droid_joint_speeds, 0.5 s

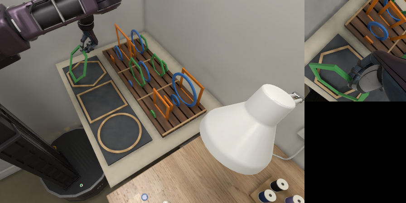R joints 99 20 -121 109 98 -59 96, 361 6 1014, -68 18 -71, 69 -17 -71, 2, tips 12 32 105, 20 46 105, 5 46 105, -9 36 47, -19 35 42. Torso joints 795. Base. Camera 78 -711 1567, 42 40 -82, 68 -73 -1

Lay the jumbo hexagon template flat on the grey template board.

[-0.22, -0.03, -0.03, -0.33, -0.04, 0.06, -0.25, 1.00, 0.000, 0.000, 0.000, 0.000, 0.000, 0.000, 0.000, 0.000, 0.000, 0.000, 0.000, 0.000, 0.000, 0.000, 0.000, 0.000, 0.000, 0.000, 0.000]
